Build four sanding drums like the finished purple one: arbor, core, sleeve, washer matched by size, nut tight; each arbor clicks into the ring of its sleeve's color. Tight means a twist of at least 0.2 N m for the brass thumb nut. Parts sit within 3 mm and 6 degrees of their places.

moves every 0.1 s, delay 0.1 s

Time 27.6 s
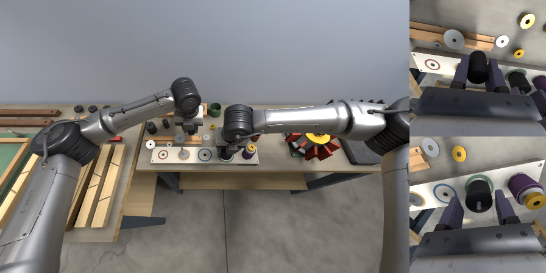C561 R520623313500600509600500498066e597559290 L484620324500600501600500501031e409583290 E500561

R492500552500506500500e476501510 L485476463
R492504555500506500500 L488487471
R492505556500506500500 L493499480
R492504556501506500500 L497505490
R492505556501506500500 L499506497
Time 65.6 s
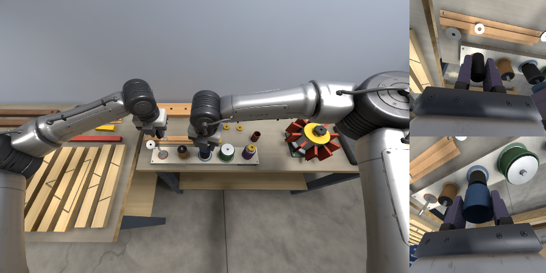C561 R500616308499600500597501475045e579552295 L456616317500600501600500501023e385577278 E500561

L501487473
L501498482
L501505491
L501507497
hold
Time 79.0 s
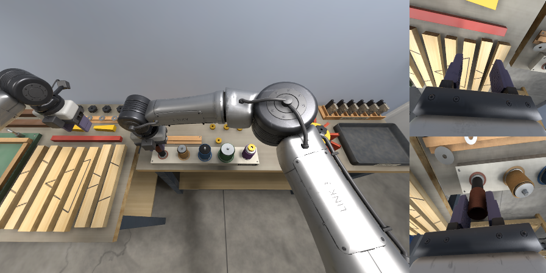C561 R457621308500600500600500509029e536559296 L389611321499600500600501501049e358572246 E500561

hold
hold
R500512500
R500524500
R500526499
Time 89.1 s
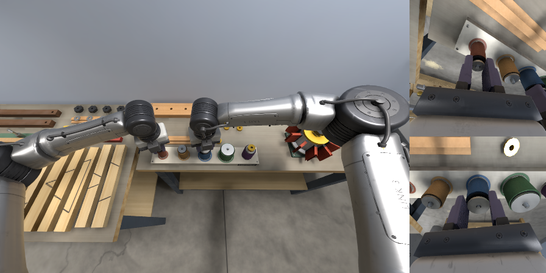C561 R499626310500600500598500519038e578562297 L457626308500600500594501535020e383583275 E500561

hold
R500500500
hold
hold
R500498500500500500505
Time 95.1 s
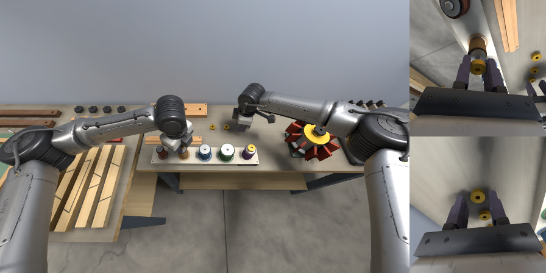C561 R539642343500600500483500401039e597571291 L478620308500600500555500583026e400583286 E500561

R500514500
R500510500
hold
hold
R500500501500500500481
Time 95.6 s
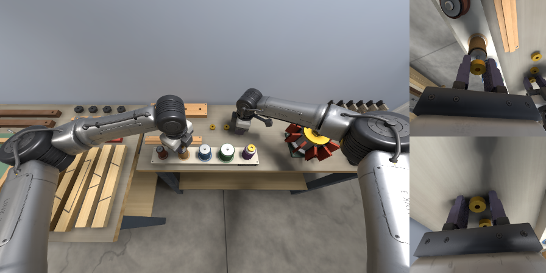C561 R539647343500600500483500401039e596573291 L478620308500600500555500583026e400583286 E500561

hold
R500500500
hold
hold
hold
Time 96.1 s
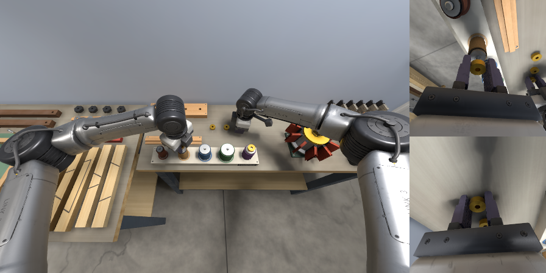C561 R539647343500600500483500401026e596573291 L478620308500600500555500583026e400583286 E500561

R500498499
R499489497500501500493
R496479493500502500504
R490474482500503500500
R485474472500504500500
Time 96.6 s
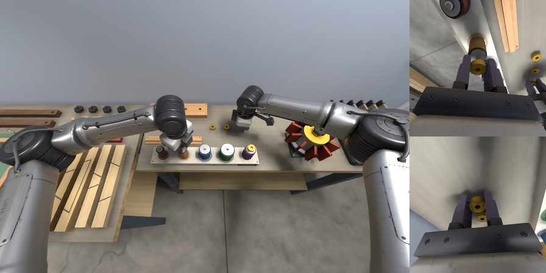C561 R537639339500600500481500402025e598569290 L478620308500600501555500583026e400583286 E500561

R482474466500504500500
R481473464499504500500e504479497
R480472463499505500500
R480473464499505500500
R481473465500505500500
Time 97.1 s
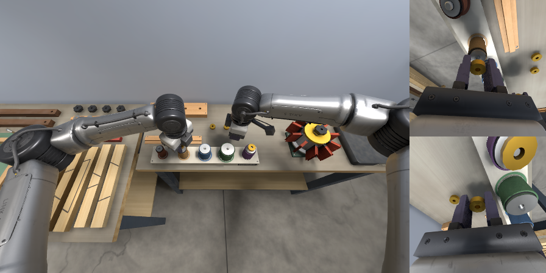C561 R526622318500600500471500404026e600558289 L478619308500600500555500583026e400583286 E500561

R482477467500504500500
R486488475499503500500
R491499484499503500500
R495505492 L500500500
R499506497
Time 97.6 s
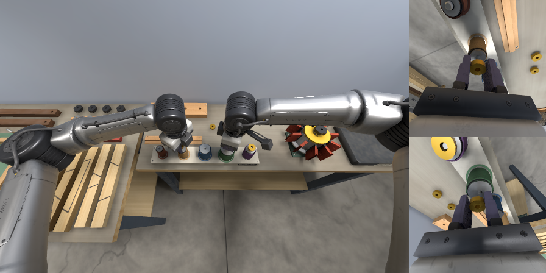C561 R521619308500600500467500406026e598554289 L478619308500600500555500583026e400583286 E500561

R500504500
hold
hold
hold
R500504500 L501504500
R499508500 L501508500
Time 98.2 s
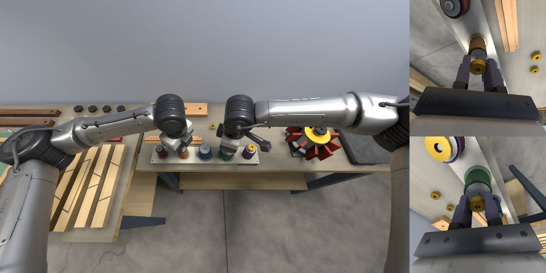C561 R521620308500600500467500406026e598555289 L478620308500600501555500583026e400583286 E500561

R499509500 L500509499
R500508500 L500508500
hold
hold
R500501500500525500500e500496500 L500502499500525500500
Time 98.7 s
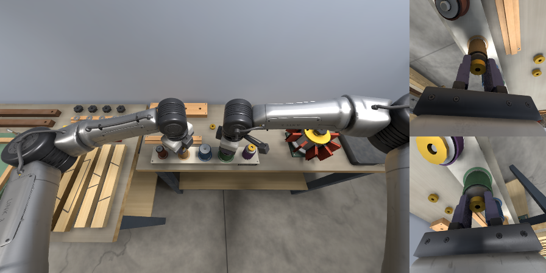C561 R521623308500600500467500406026e598557290 L478623308500600500555500583026e400585286 E500561

R500502500500550500500 L500502499500550500500
R500502500500559500500 L500502499500559500500
R501502500500559500500 L500502499499560500500
R500501499500560500504e500499500 L500502499499561501500
R500501499500560500500 L499502498500561501500
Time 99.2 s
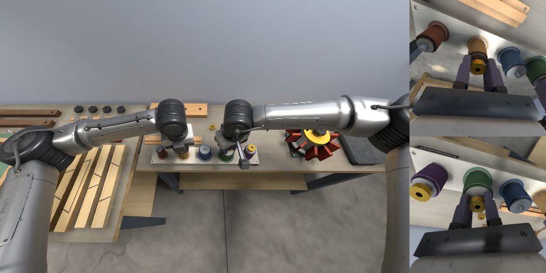C561 R521624308500600500402500480025e598557290 L478623308500600500600500496026e400583286 E500561

R500501499500560500500e499497500 L499502498500560500500
R500501499500560500500 L499502498499560501500e499493501
R500501499500560500500 L499502499499561501500
R499501499500560500500 L499502499500561501500
R499501499500560500500e500498500 L498502499500561500500
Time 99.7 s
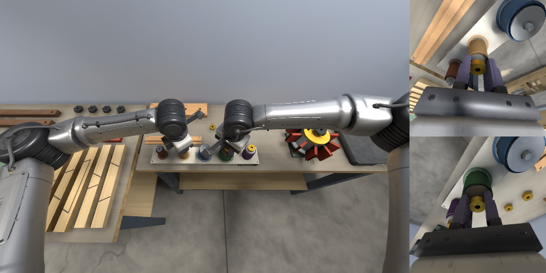C561 R521624308500600500449500586024e597556290 L478623308500600501529501404026e399580286 E500561

R499501500500556500510 L498502499500557501510
R499501500500536500509 L498502499500536501507
R499501500500510500500 L498502499499510501500
R499501500500478500500 L499501500500478500500e500499500
R500499501500453500500 L501500500500453500500
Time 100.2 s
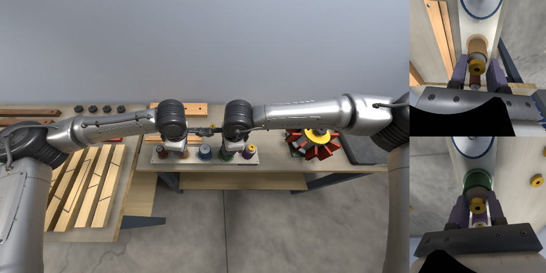C561 R521624308500600500475500597033e597556290 L478624308500600500501500400036e399579286 E500561

R500498500500442500500e500500500 L501500500500443500500
R500499500500440500500 L501500500500441500500
R499499500500439500500e500499500 L500500500501440500500
R500499500500440500500 L500500501501440500500
R500499500500440500500 L500500501500440500500e501503500
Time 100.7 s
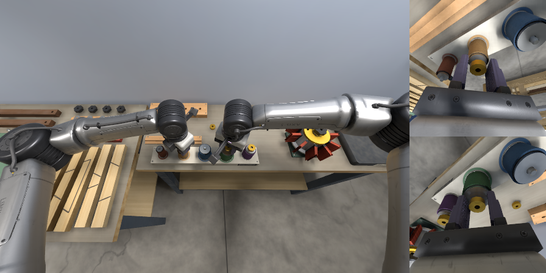C561 R521623308500600500402500521033e597556290 L478624308499600501590501455033e400582286 E500561

R500500500500440500500 L500500500500440500500
R500500500500440500500e500500500 L500500500500440500500
R500500500500440500500 L500500499500440499500
R500500500500440500500 L500500500500440500500
R500501500500444500487 L500500500500444500487
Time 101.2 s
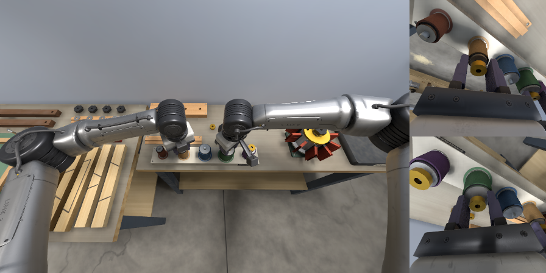C561 R521623308500600500439500421033e598557290 L478624308500600500579500562033e400585286 E500561

R500500500500465500500 L501500500501465500500
R500500500500491500500 L500500500501490500500
R500500500500522500500e500496500 L500500500500522500500e499494501
R500500500500547500500 L500500500499547500500
R500500499500558500500 L499500499499558500500
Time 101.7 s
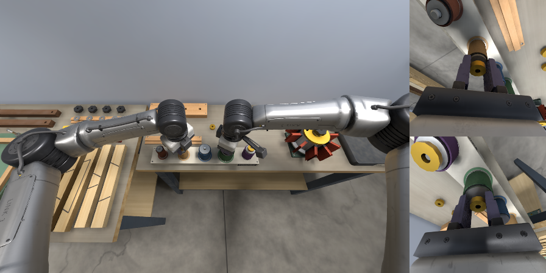C561 R521624308500600500436500423025e598557290 L478624308500600500581500559026e400584286 E500561

R500500500500560500500e500498500 L499500499500560500500
R500500500500560500500 L499500499500561500494
R500500500500560500495 L499500499500561501500
R500500500500560500500e500497500 L499500499500560501500e500491502
R500500500500560500500 L499500499499560501500
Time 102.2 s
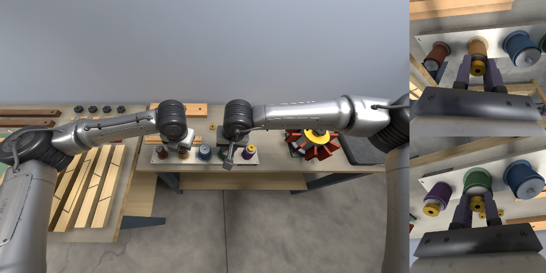C561 R521624308500600500403500525025e597556290 L478624308500600501588500453026e399581286 E500561

R499500500500560500500 L499500499499561501500
R499500500500560500500e499497500 L499500499500561501500
R499500500500560500500 L499500499500560500500
R499500500500555500510 L498500499500556500510
R499500500500535500509 L498500499500536501507
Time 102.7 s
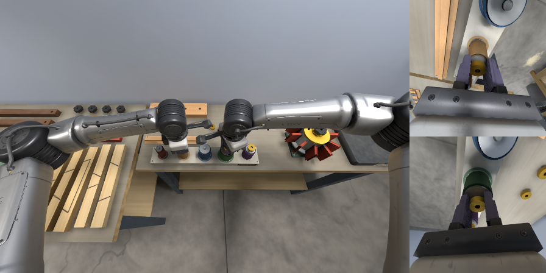C561 R521623308500600500478500597025e597555290 L478623308500600500498500400025e399579286 E500561

R499500500500510500500 L498500500500510501500
R499500500500478500500e499498500 L499500500500479500500e500498500
R499500500500453500500 L499500500500453500500
R500500500500442500500 L499500500500442500500
R501500500500440500500 L500500500500440500500
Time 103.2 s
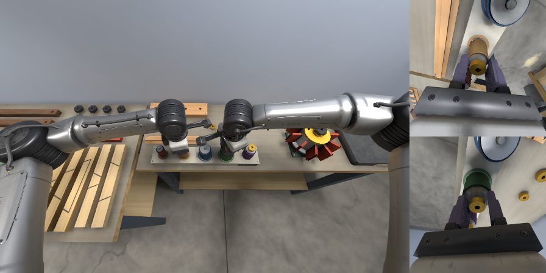C561 R521623308500600500437500577034e597555290 L478623308500600500542500409032e399579286 E500561

R500500500500440500500e500500500 L500500499500440500500e500504499
R499500500500440500500 L500500500500440500500
R500500500500440500500 L500500501500440500500
R500501500500440500500 L500501500500440500500
R500500500500440500500e501500500 L500500499500440500500e501504500
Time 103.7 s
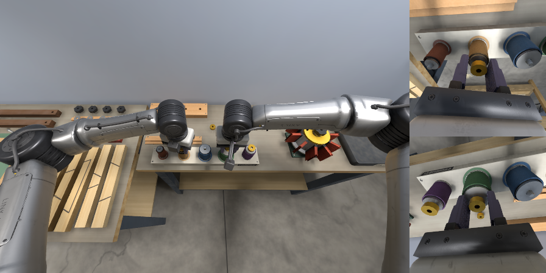C561 R521624308500600500403500476034e598557290 L478624308500600500600500499032e400583286 E500561

R500500500500441500500 L500500500500441500500
R500499500500441500500 L500500500501441500500
R500500500500444500487e500500500 L500500500501444500487
R500500500500464500500 L500500500500464500500
R500500500500486500500 L500500500500486500500
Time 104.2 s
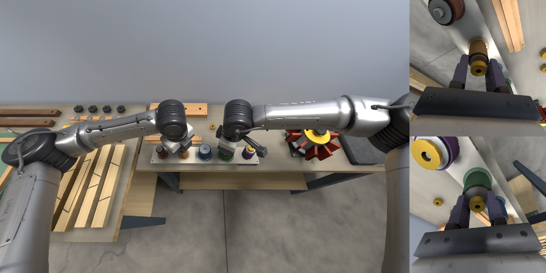C561 R521624308500600500465500406034e598557290 L478624308499600500557500582029e400586286 E500561

hold
L500500499
hold
R500500500500501500493
R500500500500500500504
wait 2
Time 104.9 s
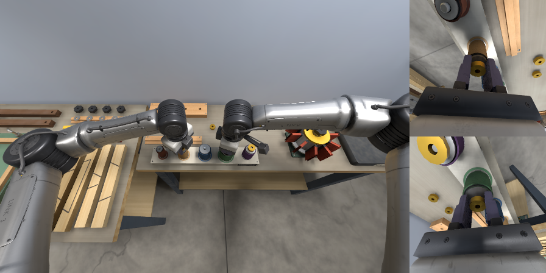C561 R521624308500600500467500406026e598557290 L478624308499600500555500584024e400586286 E500561

R500500500500525500500 L500500499500526500500
R500500500500550500500 L500500499500551500500e499492501
R500500500500559500500 L500500499499560500500
R500500500500560500500e499496500 L500500499499560500500
R500500500500560501500 L499500499500561500500
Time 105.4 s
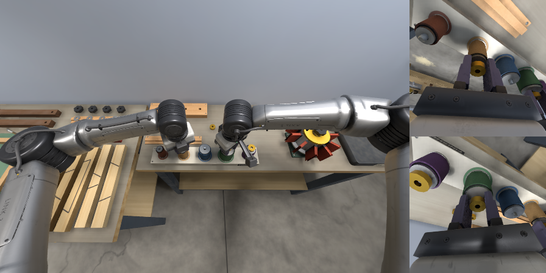C561 R521624308500600500409500459026e597557290 L478624308500600500598500519024e400583286 E500561

R500500500500560500500 L499500498500561500500
R500500500500560500500 L499500498499561501500
R500500500500560500500e500497500 L499500498499561501500e501491502
R499500500500560500500 L499500499499561501500
R499500500500560500500 L498500499500561501500
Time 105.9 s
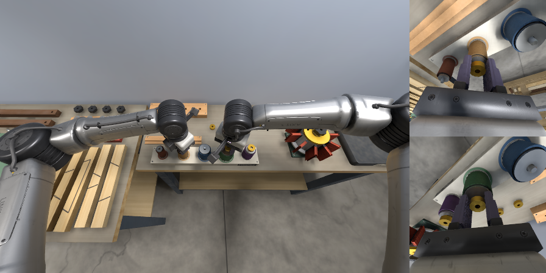C561 R521624308500600500424500564026e597556290 L478624308500600500559500419024e399580286 E500561

R499500500500559500500e499497500 L498500499500561501500
R499500500500556500510 L498500499500557501510
R499500500500536500507 L498500499500536501509
R499500500500510500500 L498500500500510501500
R499500500500478500500 L498500500500479501500
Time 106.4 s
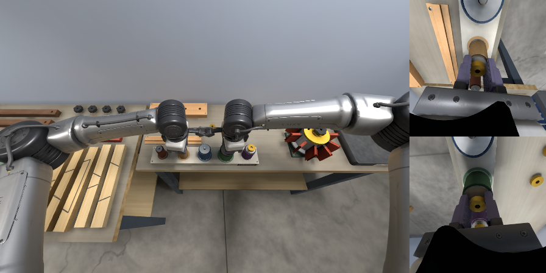C561 R521624308500600500483500599034e597555290 L478624308500600500493500400033e399579287 E500561

R499500500500453500500e500500500 L499500500500453500500e501501500
R500500500500442500500 L500500500500442500500
R500500500500440500500 L500500500500440500500
R500501500500440500500 L500500500500441500500
R500501500500440500500e501500500 L500500500500441500500e501504500
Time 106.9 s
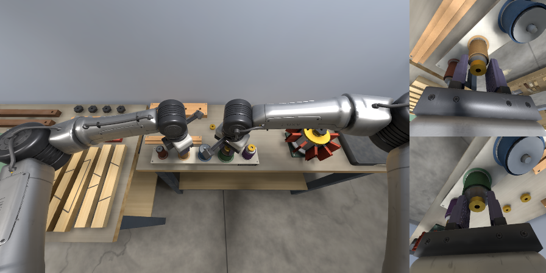C561 R521624308500600500409500542033e597556290 L478624308499600500577500437033e400581286 E500561

R500500500500440500500 L500500500500440500500
R500499500500440500500 L500500500501440500500
R500500500500440500500 L500500500501440500500
R500500500500440500500e501500500 L500500499500440500500e499505499
R500500500500440500500 L500500500500440499500
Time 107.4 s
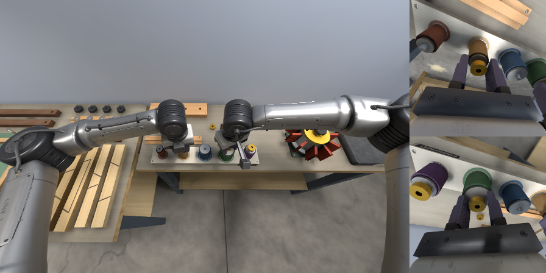C561 R521624308500600500423500437033e598557290 L478624308499600500591501542033e400584286 E500561

R500500500500444500487 L500500501500444500487
R500500500500464500500 L500500500500464500500
R501500500500491500500 L500500500500490500500
R500500500500522500500e499496500 L500500500500522500500
R500500500500547500500 L500500500500547500500e499492501
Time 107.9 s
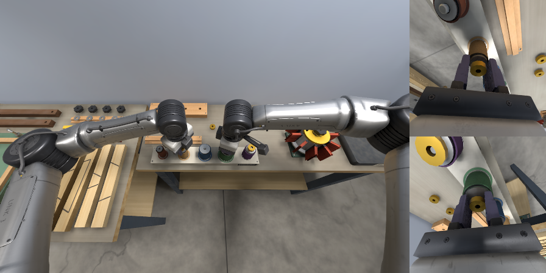C561 R521624308500600500453500412026e598557290 L478624308500600500567500574026e400586286 E500561

R500500500500558500500 L500500499500558500500
R500500500500560500494 L500500499500560500500
R500500500500560500500 L500500499500561500493
R500500500500560501500e500497500 L499500498500561500504e499492501
R500500500500560500500 L499500498499561501500
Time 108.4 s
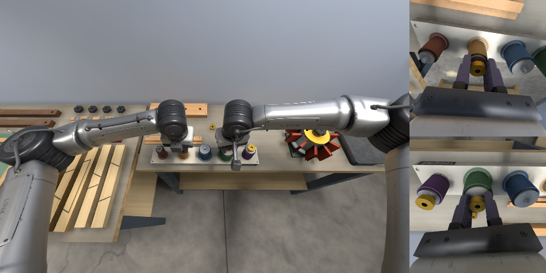C561 R521624308500600500400500503025e597557290 L478624308500600501597500474026e399582286 E500561

R500500500500560500500 L499500498499560501500
R499500500500560500500 L499500499499561501500
R499500500500560500500e499497500 L498500499500561501500
R499500500500560500500 L498500499500561500500
R499500500500556500510 L498500499500556501510e500492501
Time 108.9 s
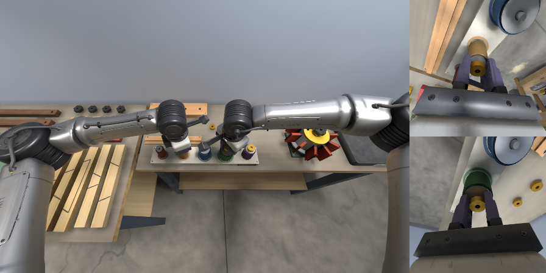C561 R521624308500600500459500591025e597555290 L478624308500600500518500402026e399580286 E500561

R499500500500535500508 L498500499500536501507
R499500500500509500500 L499500500500510500500
R499500500500478500500 L500500500500478500500
R500500500500453500500e500500500 L500500500500453500500
R500500500500442500500 L500500500500442500500
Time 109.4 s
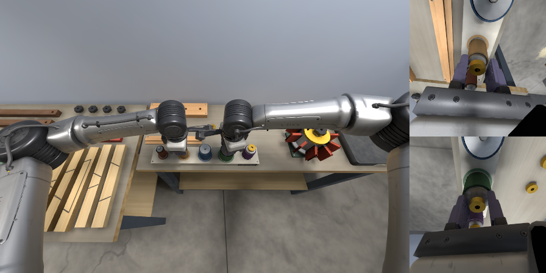C561 R521624308500600500455500589033e597556290 L478624308499600500521500402033e399579286 E500561

R500500500500440500500 L500500501500440500500
R500501500500440500500e501501500 L500500500500440500500e500504500
R500501500500440500500 L500500500500440500500
R500500500500440500500 L500500500501440500500
R500500500500440500500 L500500500501440500500
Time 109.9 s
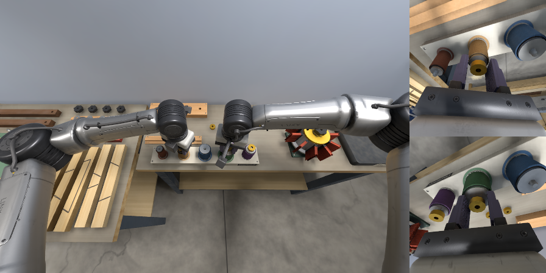C561 R521624308500600500400500499033e597557290 L478624308499600500597501477033e400582286 E500561

R500500500500440500500e501500500 L500500500500440499500e500505499
R500500500500440500500 L500500500500440499500
R500499500500440500500 L500500500500440500500
R500500500500444500487 L500500499500444500487
R500500500500465500500e500499500 L500500500500464500500
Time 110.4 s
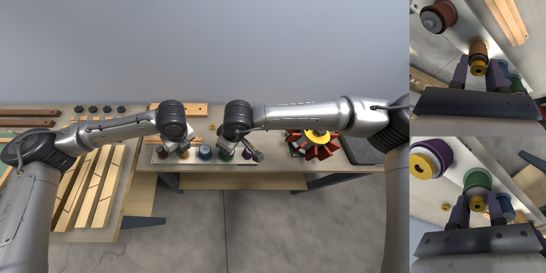C561 R521624308500600500456500410033e598558290 L478624308500600500565500576033e400586286 E500561

R500500500500487500500 L500500500500487500500
L500500501500498500500
hold
R500500500500500500500 L500500499500500500500
R500500500500500500494
L500500499500500500493
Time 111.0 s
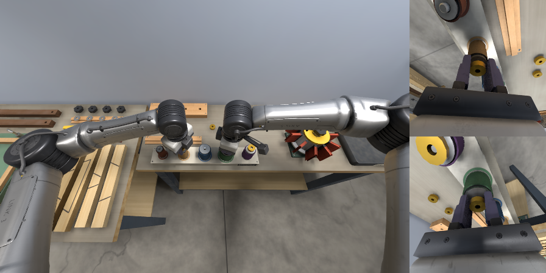C561 R521624308500600500467500406025e598558290 L478624308500600500555500584026e400586285 E500561

L500500499500500500504
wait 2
R500500500500525500500 L500500499500525500500e499494501
R500500500500550500500 L500500499500550500500
R500500500500559500500 L500500499500560500500
R500500500500560500500e499496500 L499500499500561500500
R500500500500560500500 L499501499500561501500
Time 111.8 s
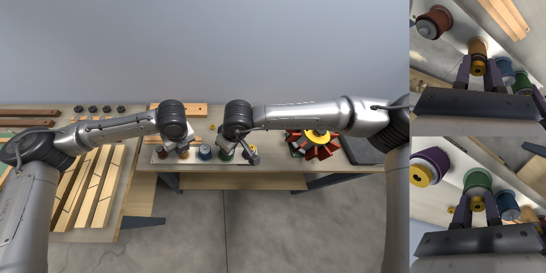C561 R521624308500600500414500449025e598557290 L478624308500600500596500529026e400583286 E500561

R500500500500560500500 L499501499500561501500
R500500500500560500500 L499501499499561501500e499492501
R500500500500560500500 L499501499499561501500
R499500500500560500500e499496500 L499500499500561501500
R499500500500560500500 L498500499500561501500
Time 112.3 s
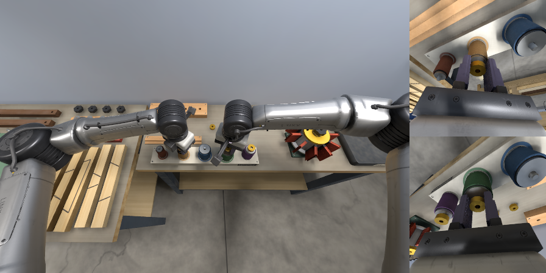C561 R521624308500600500417500555024e597556290 L478624308500600500568500427026e399580286 E500561

R499500500500560500500 L498500499500561501500
R499500500500556500510 L498500499500556501510e500492501
R499500500500536500509 L498500499500536501507
R499500500500510500500 L498500500500511501500
R499500500500477500500e500498500 L498500500500479500500
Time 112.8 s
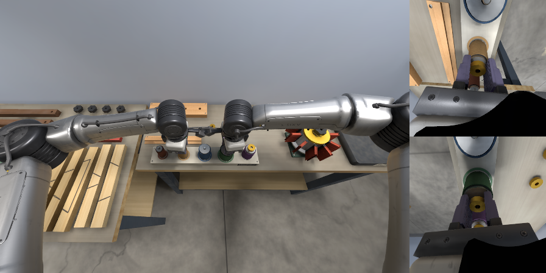C561 R521624308500600500489500599031e597555290 L478624308500600500488500401026e399578287 E500561

R499500500500452500500 L498500500500453500500
R499500500500442500500 L499500500500442500500
R500500500500441500500e501501500 L501500500500441500500
R501500500500440500500 L501501500500440500500
R500500500500440500500 L500500500500440500500
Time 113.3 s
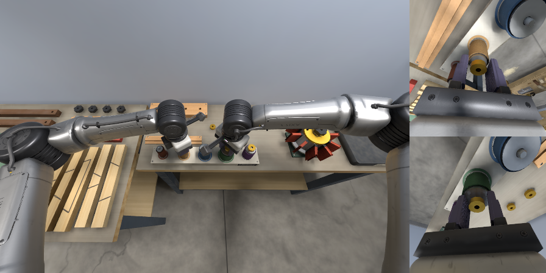C561 R521624308500600500415500552033e597556290 L478624308500600500570500428033e399581286 E500561

R500501500500440500500e501501500 L500500500500440500500e500504500
R500500500500440500500 L500500500500440500500
R500499500500440500500 L500500500500440500500
R500500500500440500500 L500500500500440500500
R500500499500440500500e501500500 L500500499500440500500e500505499
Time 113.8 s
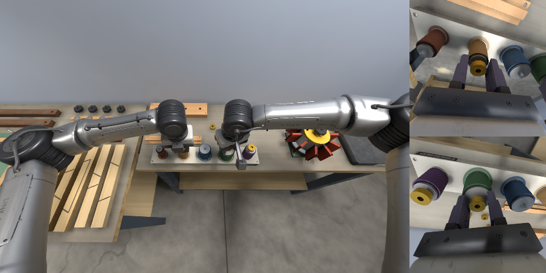C561 R521624308500600500416500446033e598557290 L478624308500600500595500532033e400584286 E500561

R500500500500444500487 L500500500500444500487
R500500500500464500500 L500500500501465500500
R500500500500491500500 L500500500501491500500
R500500500500522500500 L500500500500522500500
R500500500500547500500e499496500 L500500500499547500500
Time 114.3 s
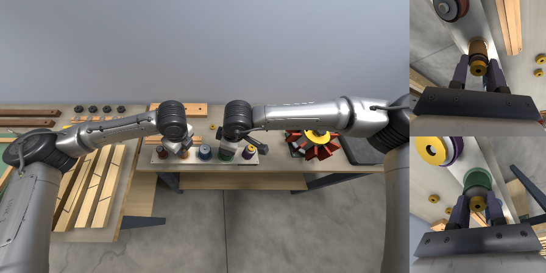C561 R521624308500600500461500408027e598558290 L478624308500600501561500579029e400585286 E500561

R500500500500558500500 L499500499499558500500
R500500500500560500500 L499500499500560500500e499491501
R500500500500560500494 L499500499500560501493
R500500500500560500500 L499500499500560501504
R500500500500560500500e499498500 L499500499499560501500
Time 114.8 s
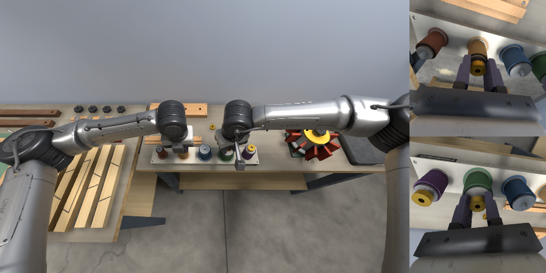C561 R521624308500600500400500502026e597557290 L478624308500600501597500474026e399582286 E500561

R500500500500560500500 L499500499499561501500
R499500500500560500500 L499500499500561501500
R499500500500560500500e499497500 L499500499500560500500e500491501
R499500500500560500500 L499500499500560500500
R499500500500556500510 L499500499500556501510
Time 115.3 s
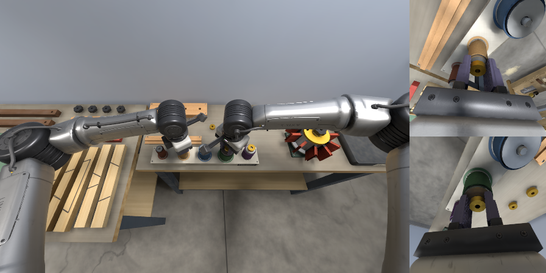C561 R521624308500600500448500586026e597556290 L478624308500600500529500404026e399579287 E500561

R499500500500536500507 L499500500500536501507
R499500500500510500500 L499500501500510500500
R499501500500478500500e500498500 L499500500500478500500
R500501500500453500500 L500500499500453500500
R500500500500442500500 L501500500500442500500
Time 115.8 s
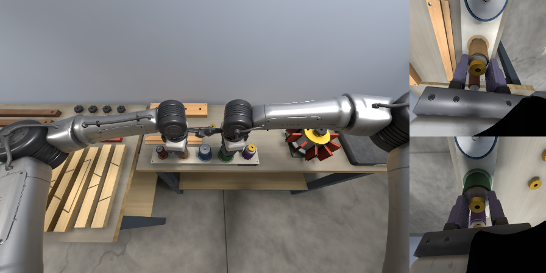C561 R521624308500600500466500594033e597556290 L478624308499600500511500401033e399579286 E500561

R500500500500440500500 L500500500500440500500
R500500500500440500500e501500500 L500500500501440500500e501503500
R500500500500440500500 L500500500501440500500
R500500500500440500500 L500500500500440499500
R500500500500440500500e500501500 L500500500500440499500
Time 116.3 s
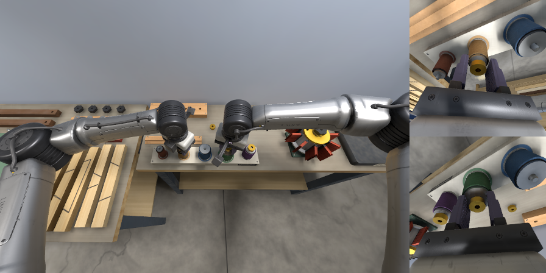C561 R521624308500600500401500510033e597557290 L478624308499600500594501466033e399582286 E500561

R500500500500440500500 L500500500500440500500
R500500500500440500500 L500500500500440500500e502503500
R500500500500440500500 L500501500500440500500
R500499500500444500487 L500500500500444500487
R500500500500465500500 L500500500500465500500
